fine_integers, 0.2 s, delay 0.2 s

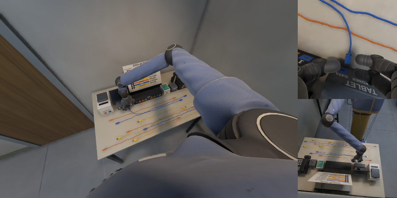R 742 -59 55, 7 -4 -100, -29 96 -6, 26, tips 0 -25 159, 15 24 160, -15 24 160. Base. Camera 128 -33 939, 56 -23 -79, -38 -92 0
74157,-5922,5544,-4469,30466,-746,2583,0,-2474,15857,1517,2365,15988,-1517,2353,15996,0,0,0

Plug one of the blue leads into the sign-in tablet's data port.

74572,-6172,1390,-4094,30570,-735,2552,0,-2452,15879,1517,2377,15980,-1517,2342,16058,0,-1,0
